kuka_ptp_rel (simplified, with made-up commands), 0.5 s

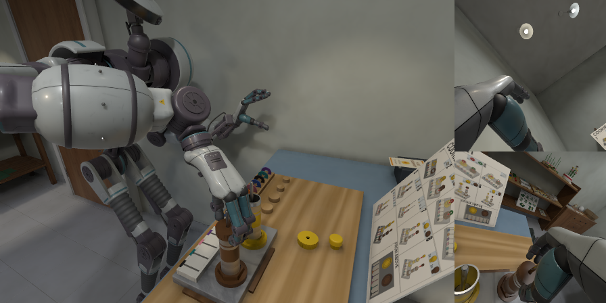R joints 138 66 -118 128 53 -81 99, 647 -318 185, 0 -1 -100, 86 -51 0, 59, tips 22 18 153, 34 97 155, 9 98 154. L joints -9 13 17 141 12 21 5, 477 313 249, 100 -1 -2, -2 9 -100, 119, tips 21 14 152, 30 -130 154, 6 -130 154. Torso joints 423. Base. Camera 876 -690 543, -47 79 -40, 87 49 -5

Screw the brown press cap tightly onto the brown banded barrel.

R: PTP_REL {A1 -0.13, A2 -0.19, A3 0.01, A4 -0.15, A5 -0.03, A6 -0.26, A7 0.42}
R: GRIP(49.0)
R: SET_thumb({thumb_x 0.2, thumb_y 4.8, thumb_z 0.0})
R: SET_index({index_x 0.0, index_y -5.2, index_z 0.0})
R: SET_middle({middle_x 0.0, middle_y -4.6, middle_z 0.1})
L: PTP_REL {A1 0.04, A2 0.02, A3 0.02, A4 -0.06, A5 0.03, A6 -0.01, A7 0.03}
